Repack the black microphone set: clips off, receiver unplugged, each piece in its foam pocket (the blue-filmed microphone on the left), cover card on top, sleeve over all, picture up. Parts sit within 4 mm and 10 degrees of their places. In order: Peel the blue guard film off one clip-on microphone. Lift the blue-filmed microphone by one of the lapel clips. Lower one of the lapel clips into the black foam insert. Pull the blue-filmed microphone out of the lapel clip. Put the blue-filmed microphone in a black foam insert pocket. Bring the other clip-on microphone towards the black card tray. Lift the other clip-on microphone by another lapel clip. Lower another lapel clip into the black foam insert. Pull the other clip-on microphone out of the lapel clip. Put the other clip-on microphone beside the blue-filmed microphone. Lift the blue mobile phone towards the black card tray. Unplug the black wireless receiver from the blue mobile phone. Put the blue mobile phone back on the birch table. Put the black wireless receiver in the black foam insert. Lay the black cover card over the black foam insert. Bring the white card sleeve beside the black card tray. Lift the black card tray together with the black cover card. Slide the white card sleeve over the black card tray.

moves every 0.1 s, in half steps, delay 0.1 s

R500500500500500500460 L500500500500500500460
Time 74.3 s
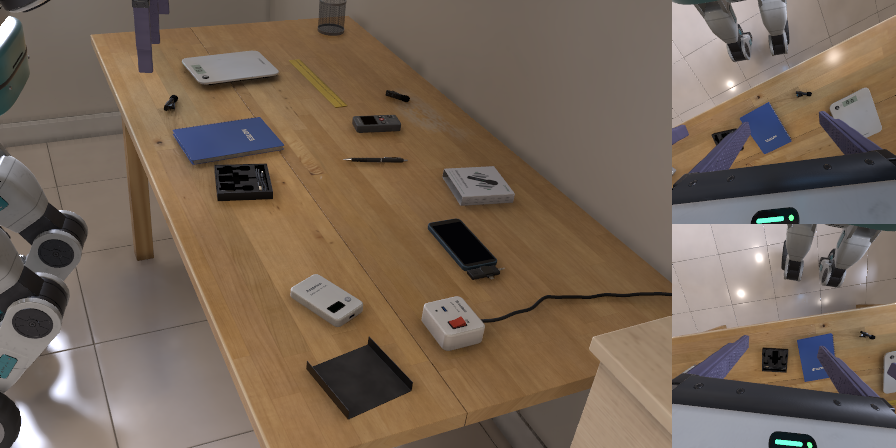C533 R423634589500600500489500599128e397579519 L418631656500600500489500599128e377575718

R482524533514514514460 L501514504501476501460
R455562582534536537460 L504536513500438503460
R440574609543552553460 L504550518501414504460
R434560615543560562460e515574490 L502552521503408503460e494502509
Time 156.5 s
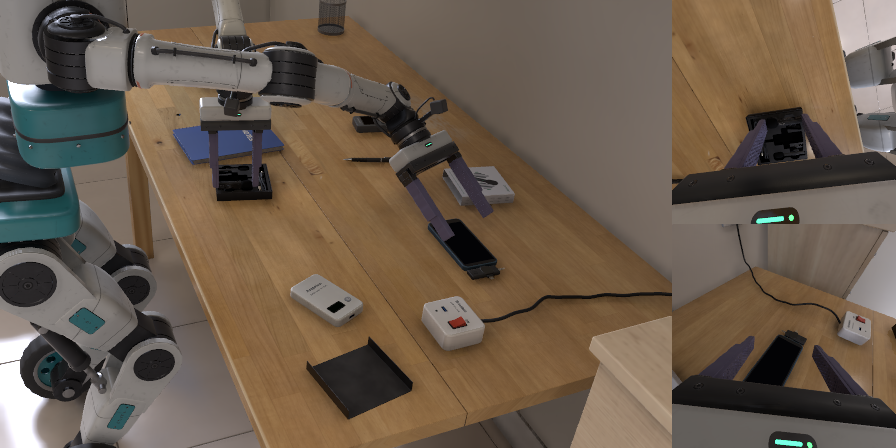C533 R573686544557560444430500428109e490614530 L463694580500600500402500481066e441596644

L500510500
hold
hold
L500500500499500499513
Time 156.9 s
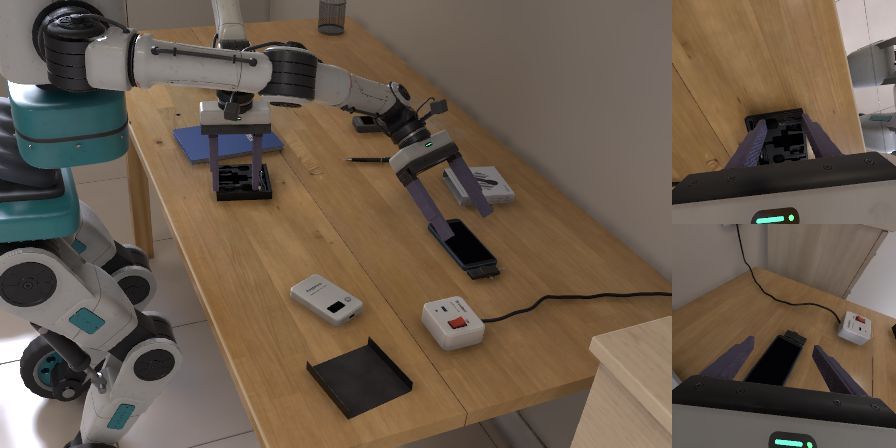C533 R573686544557560444430500428109e490614530 L463696580500600500402500481066e441596644

hold
L500500500500500500500
hold
hold
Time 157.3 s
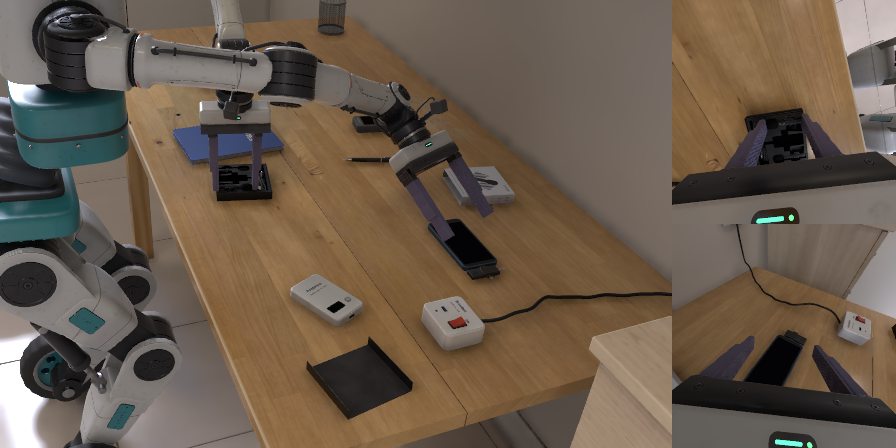C533 R573686544557560444430500428109e490614530 L463696580500600500402500481073e441596644

hold
hold
hold
R490520510 L500476500
R483538517500502500500 L503450506500494500500
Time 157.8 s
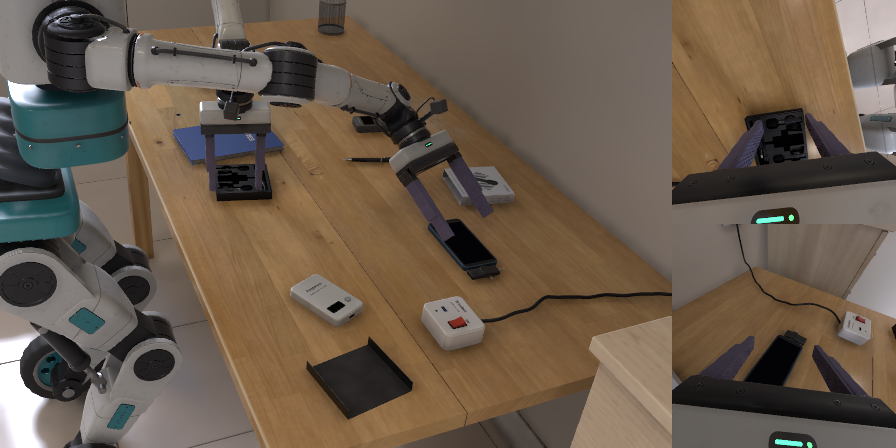C533 R572688544557560444430500428109e489615530 L463694580500600500402500481079e441595644

R497540503 L509440537500466500500
R518534481 L517442568500434500490
R525528474 L522456589500412500500e472454565
R520522480 L525472597501402501500e469462565
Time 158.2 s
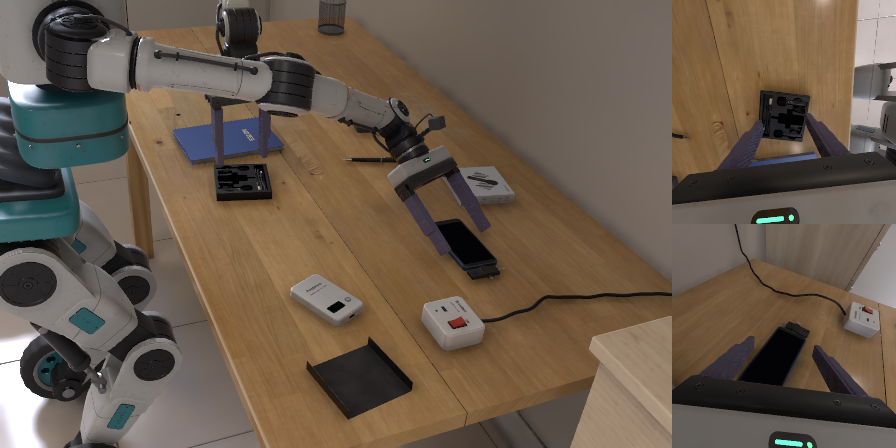C533 R575696542557560444429500429109e488621533 L467682593501600500420501440079e436586655

R513516487 L526478602500400503500e468468561
R508508494500500500472 L525478603500400500500e465472558
R504504499 L525478603501400499500e464474554
R501500499500498500500 L526478602501400501500e465476547
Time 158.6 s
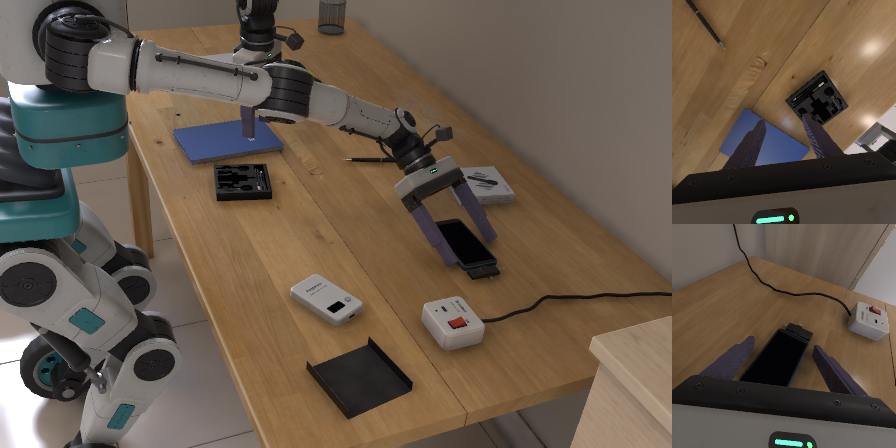C533 R577698540556560444429500429109e488623534 L472677616501600500484500401069e428579669

R501500499500486500500 L528478603501398501500
R503500500500476500500 L526478602501398501500
R503502500500470500500 L526478602500400500500
R501500501500470500500 L526478602501400499500
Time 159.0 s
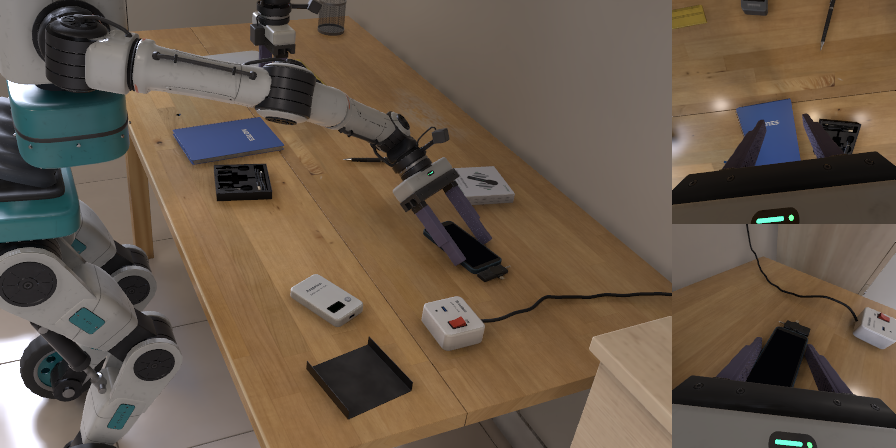C533 R577698540563560451439500421081e489621528 L477673635500600499551499414069e422576676

R500500503500470500500 L526478602503400500500e476502530
R500502503500472500513e498476456 L525480595501406501500e480514531
R500502500501484501500 L513490558501442501500e489512520
R500502500 L504496518e497502506
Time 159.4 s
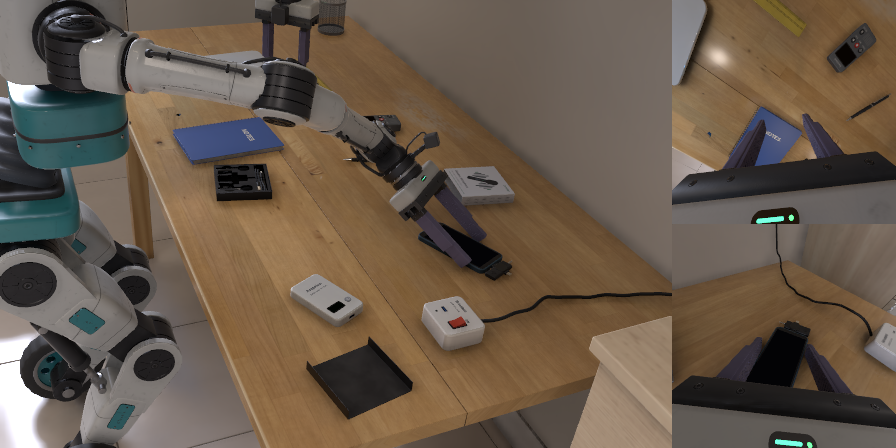C533 R577698541573560466457500410081e489615516 L482668657500600499595500469069e416577683

Le500500500
hold
L500502500500500500500
R500500500500502500500
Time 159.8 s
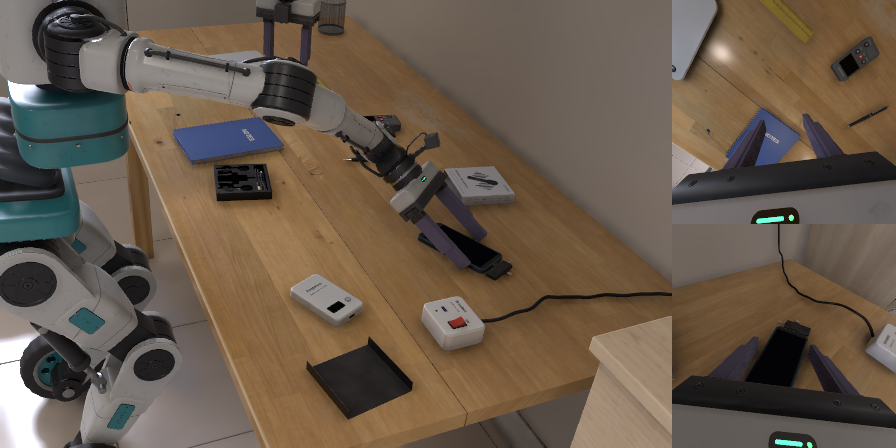C533 R577698541572560466458500409094e489615516 L482668657500600500596500471069e416577684

R493500504500518500500
R487498510500536500500
R483500514500544500500
R482500513500542500500
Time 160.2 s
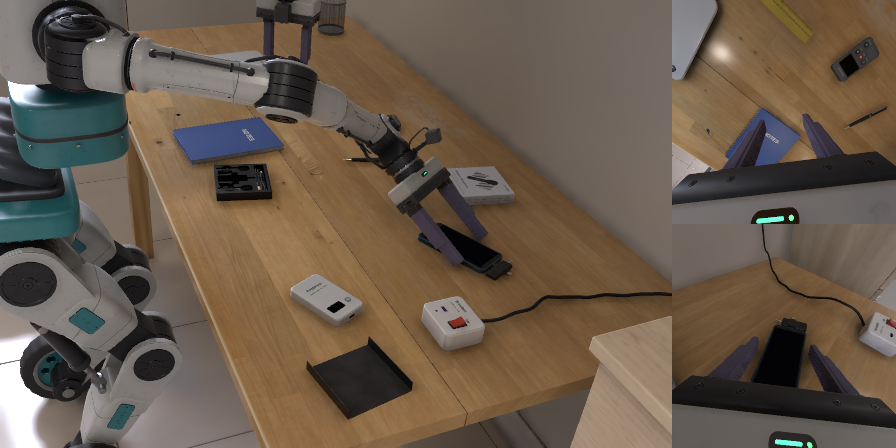C533 R575698543563560451439500421094e489619527 L482668657500600500596500471069e416577684

R487500507500526500500
hold
hold
hold
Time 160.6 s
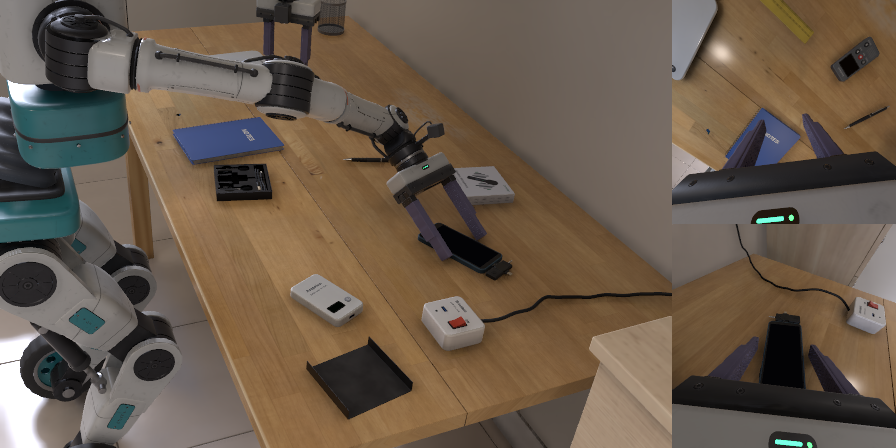C533 R573698544557561444430500429094e488622534 L482668657500600500596500471069e416577684

hold
hold
R506500494500494500500
R508500491500490500471
R506500494500492500500
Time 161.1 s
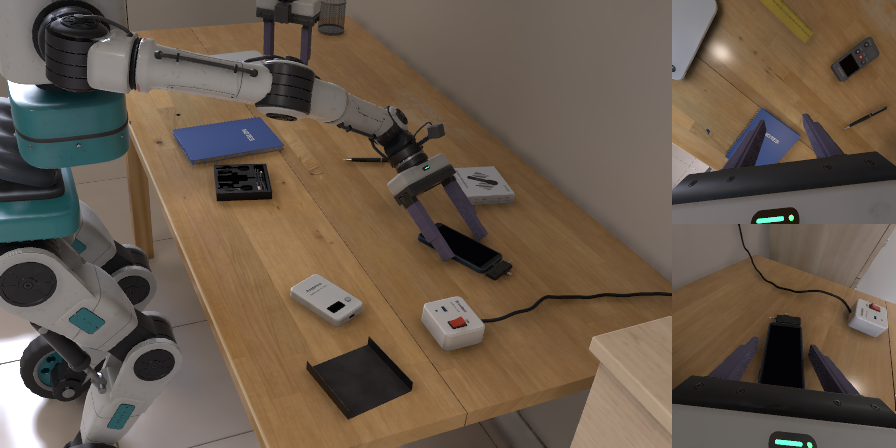C533 R574698543559560446433500426094e489621531 L482668657500600500596500471069e416577684

hold
hold
hold
hold
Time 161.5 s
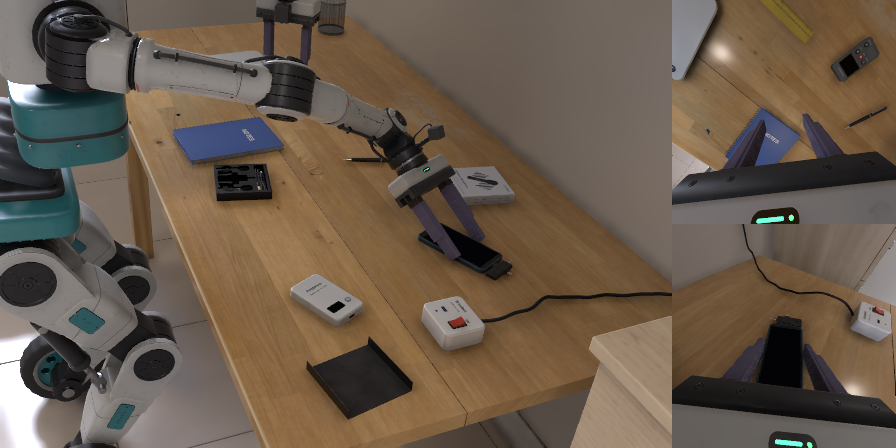C533 R575698542560560447434500425072e489620531 L482668657500600500596500471069e416577684

hold
R500500500500500500492
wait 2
R500480500 L507502482500498500500
R499454501 L514504466500496500500
R496420504500494506500 L515504459500496500500
R485402510502486516500 L517504457500496500500
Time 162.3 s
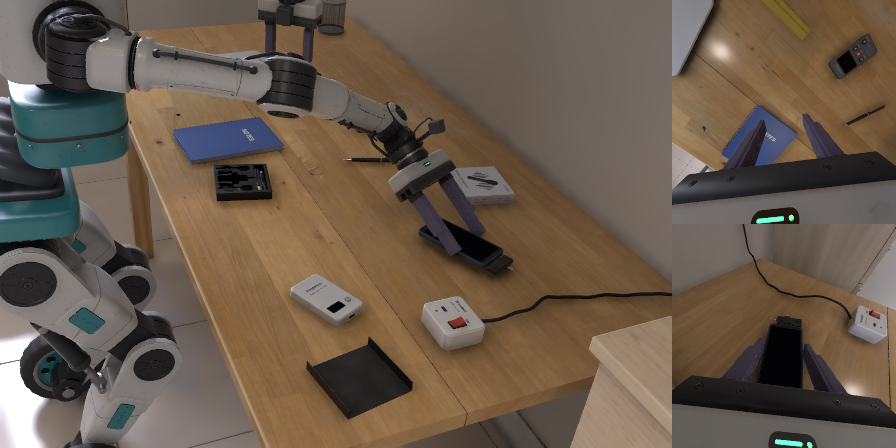C533 R574691543560561448435500424072e490614526 L484669652500600500596500473069e420578680

R459414530503464534500 L517504457500494500500
R432438549503442551500 L517504457
R414454561506428557500 L517504460500496497500
R406464570510422552500e477456424 L517504460500494497500
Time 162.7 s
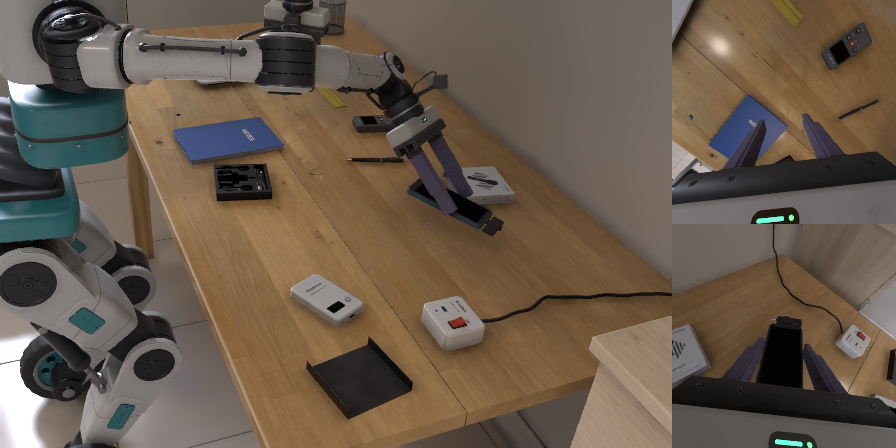C533 R566676549556575464458488410072e489601513 L488669644499600500597501476069e424579675

R399474577516420541500e476474428 L517504460500494500500
R396482580520418534500e477494435 L517504457500496500500
R393490580524418524500e476508437 L518504459500496500500
R393496580528420514500 L517504460499494499500
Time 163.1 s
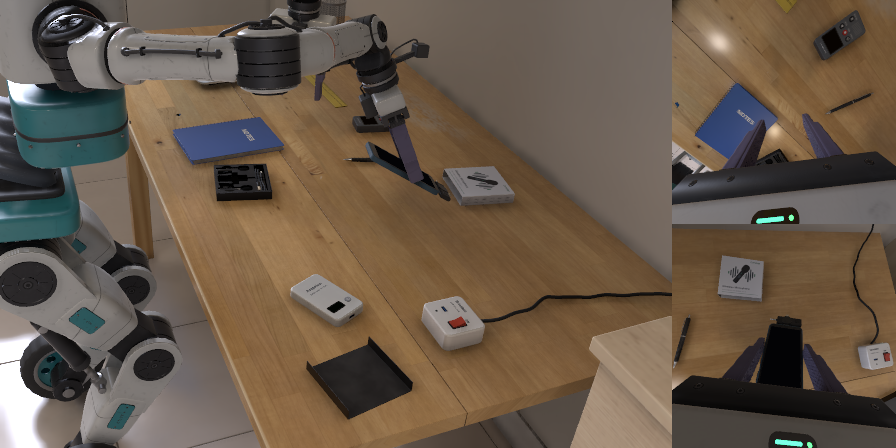C533 R541669567536593507529497404072e482596494 L492671634500600501598500480069e430581667

R392504578531420503500 L515504459499494499500
R392512576535420493500 L518504459500496500500
R393522571539424483500 L518504459500496500500
R396530566542426474500 L517504460500496500500
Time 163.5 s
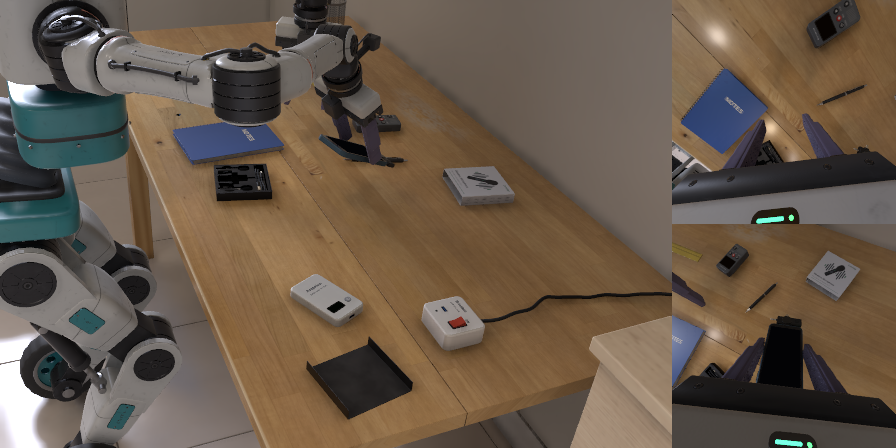C533 R517671583521586547578514439072e476605480 L496671625500600500599500484069e434583659

R399536557544432464500e466546455 L515504462501496499500
R404536546544440459500e469542463 L515504462500494497500
R438522526531462472500 L511504474499496499500
R477508509 L503502491
